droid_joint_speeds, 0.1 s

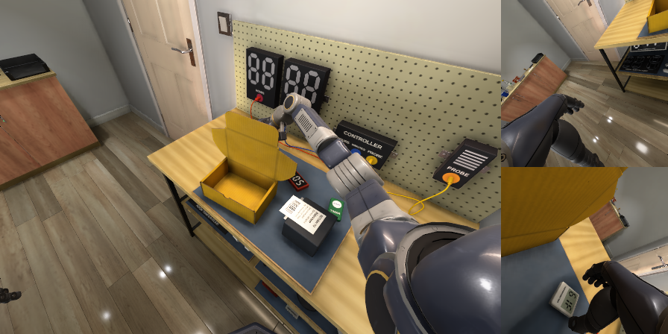R joints 28 70 -49 30 75 -65 -72, 709 -290 76, 17 -12 -98, 56 83 0, 71, tips 15 4 125, 21 90 125, 4 90 125, -12 91 122, -27 92 108. L joints 104 30 -50 131 55 -109 -14, 303 378 152, 0 0 -100, -100 0 0, 96, tips 15 12 123, 21 -106 124, 4 -106 125, -13 -107 122, -28 -104 102. Torso joints 554. Base. Head -20 46. Camera 109 -27 617, 66 -24 -72, -34 -94 0

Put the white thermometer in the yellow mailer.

[-0.13, -0.08, 0.08, -0.33, 0.03, 0.17, -0.29, 0.26, 0.000, 0.000, 0.000, 0.000, 0.000, 0.000, 0.000, 0.000, 0.000, 0.000, 0.000, 0.000, 0.000, 0.000, 0.000, 0.01, 0.00, 0.00, 0.00, 0.00, 0.00, -0.01, 0.00, 0.000, 0.000, 0.000, 0.000, 0.000, 0.000, 0.000, 0.000, 0.000, 0.000, 0.000, 0.000, 0.000, 0.000, 0.000, 0.000, 0.000, 0.000, 0.00, 0.00, 0.00]
